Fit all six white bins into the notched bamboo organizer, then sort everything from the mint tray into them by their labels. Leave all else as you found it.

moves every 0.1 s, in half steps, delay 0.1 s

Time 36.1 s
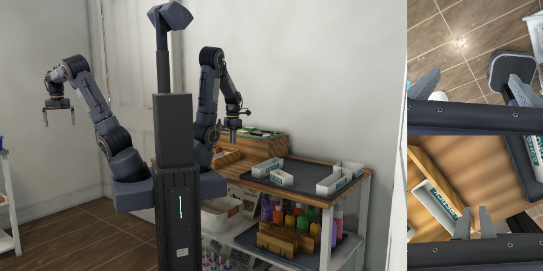C512 R538603680499600501533501406013e509495628 L321572665500600500595500532110e370502605

R588514402498574499500
R590514398498576499500
R585514397498576499500
R585514397498580499500
R584514392497580500500
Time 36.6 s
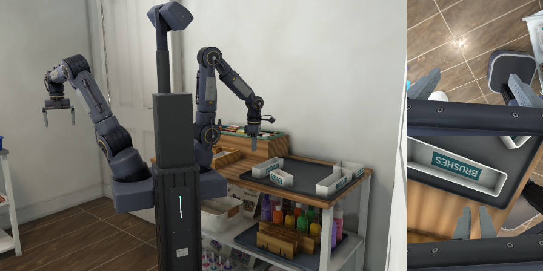C512 R561607654500600501463501407013e506494634 L321572665500600500595500532110e370502605

R581514390497578500500
R575516390498574499500
R571514395498568499500
R558512413497556500500
R539508441497538500500
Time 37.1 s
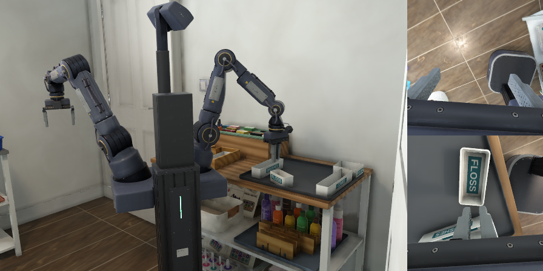C512 R581610625500600501412500452013e525498645 L322572665500600500595500532110e370502605

R519504466498520499500
hold
R501500498
hold
hold
hold
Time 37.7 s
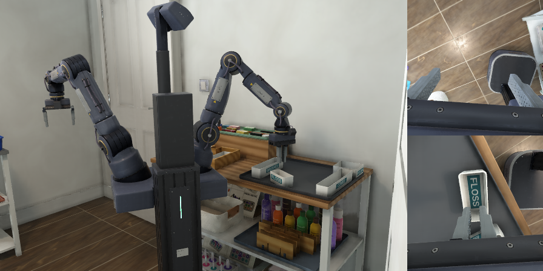C512 R584611620500600500407500463013e532501647 L322572665500600500595500532110e370502605

R500500500
R499502502
hold
R500500500
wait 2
R500520497
R501542496
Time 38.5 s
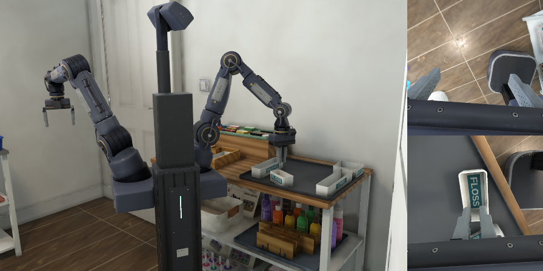C512 R584611620500600500407500463013e532501647 L322572665500600500595500532110e370502605

R502564494
R503576497e560534505
R501562498
R500542497500500500525
R498520499
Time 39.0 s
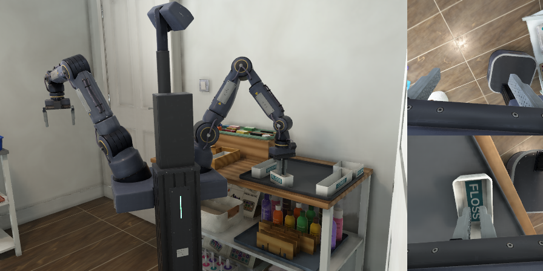C512 R585627619500600500407500463013e545508648 L322572665500600500595500532110e370502605

R500508500
hold
R500500500
hold
R498498499
R498488499
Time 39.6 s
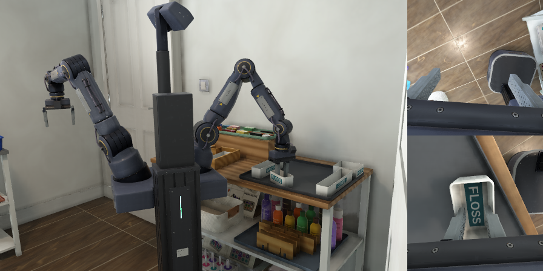C512 R585630619500600500407500463030e547510648 L322572665500600500595500532110e370502605

R500476500
R501470498
R500472497
R498482499
hold
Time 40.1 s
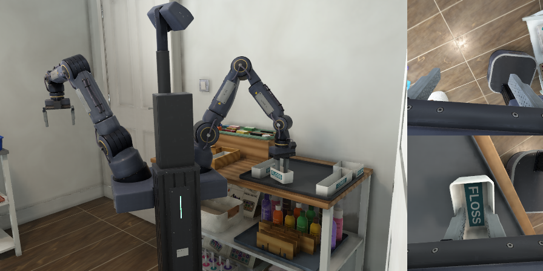C512 R584625619500600500407500463030e543507648 L322572665500600500595500532110e370502605

hold
hold
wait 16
R498478506
R491456519500498500500
R474452551500492500500
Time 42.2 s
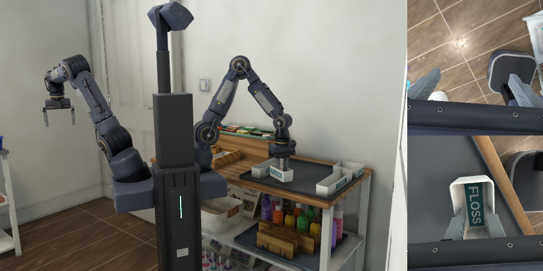C512 R584622620500600500407500463030e540506648 L322572665500600500595500532110e370502605

R455460585500488500500
R444466603500484500500
R443472607500484500500
R443476607502484501500
R441480610502484501500
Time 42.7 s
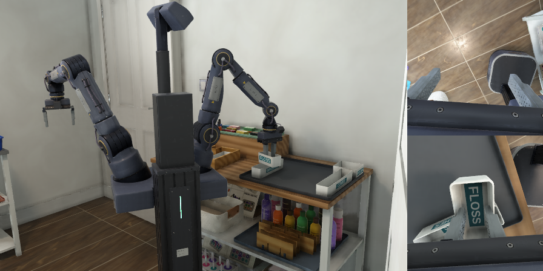C512 R573612642501600500412500453030e519497642 L321572665500600500595500532110e370502605

R441484610502484501500e472494483
R442486612502484501500
R441490610502486501500
R442490612502486501500
R442490612502486501500
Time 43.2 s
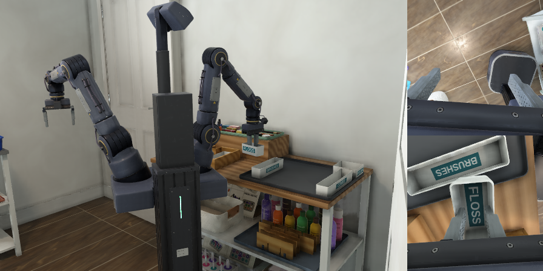C512 R557607672501600500420500440030e513495637 L321572665500600500595500532110e370502605

R441490613502486501500
R442490609502484501500
R442486612502484501500
R442484609502484501500
R445488606502484501500
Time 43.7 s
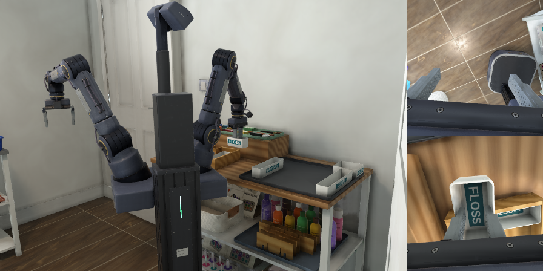C512 R542604703501600500429500429030e524498643 L321572665500600500595500532110e370502605

R448512596502486501500
R458538578502488501500
R477550544
R492550515
R498544499
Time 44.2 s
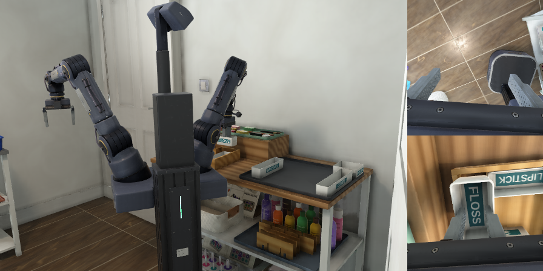C512 R530610726500600500438500422030e537507661 L321572666500600500595500532110e370502605

R501534496500500500500e517516517
R501518498
hold
R500498497
hold
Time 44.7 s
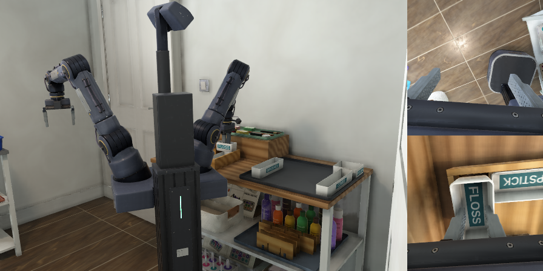C512 R530618726500600500438500421030e541511665 L322572665500600500595500532110e370502605

hold
hold
hold
R501498496
hold
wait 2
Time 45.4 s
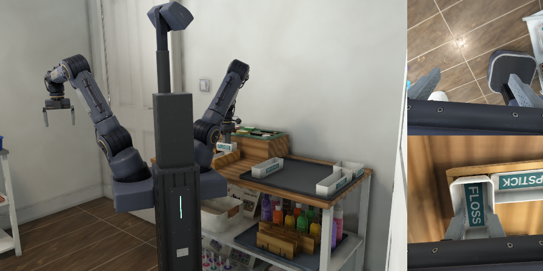C512 R530618725500600500438500422030e540510665 L321572665500600500595500532110e370502605

R500498500
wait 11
R501514498
R501530498
R501542498
R503542500
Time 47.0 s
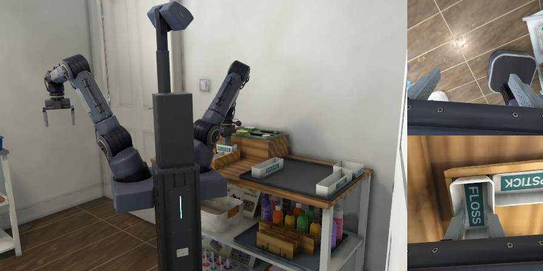C512 R530622726500600500438500421030e541512667 L321572665500600500595500532110e370502605

R503532500
R501522498500500500490
R500512497
hold
hold
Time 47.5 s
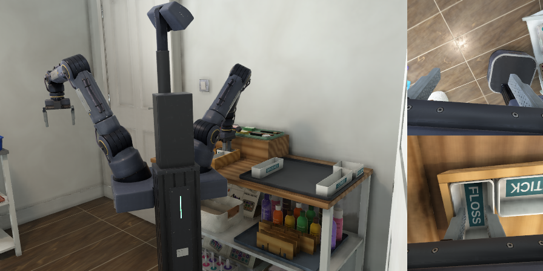C512 R530629726500600500438500421028e543515672 L322572665500600500595500532110e370502605

R501500498
hold
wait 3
R498474499
R501444498
R508410494
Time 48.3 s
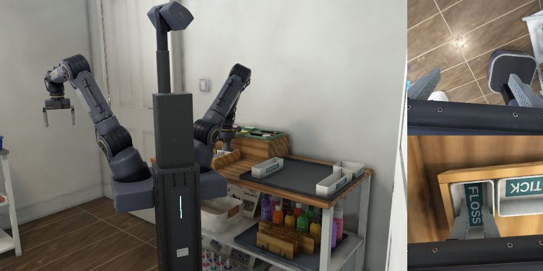C512 R530627726500600500438500422020e543514671 L322572666500600500595500532110e370502605

R517390486500498500540
R543394469500488497540
R570420450497476495540
R595450437495468493540
R606480431494464492536
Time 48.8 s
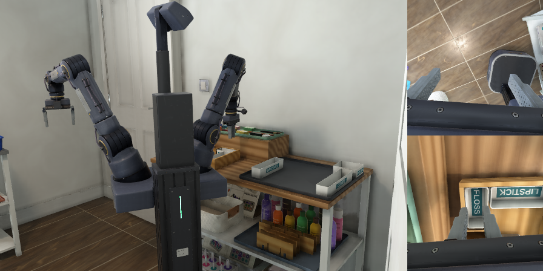C512 R539603720502600500445501416030e534503653 L321572665500600500595500532110e370502605

R613496426494462492500
R613500423497462492500
R611500425498464490500
R611500425498464490500
R611500427498464490500
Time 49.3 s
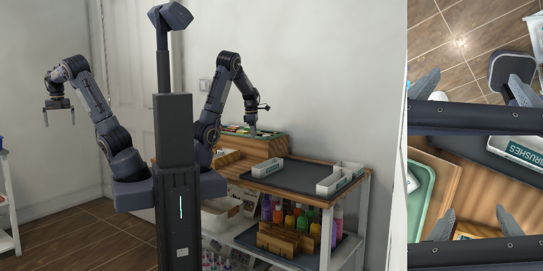C512 R568600700510599498476501403066e527499646 L321572665500600500595500532110e370502605

R613500426498464490500
R610500429498464490500
R610500429501464490500
R610500429501464490500
R609498430501464490500e541518502
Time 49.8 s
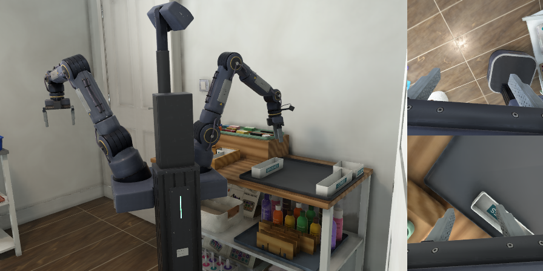C512 R598601681518598502509501400066e530501647 L321572665500600500595500532110e370502605

R609500430501464490500
R610500426504466490500
R610500429504464490500
R606500431504464490500
R607500432505464491500
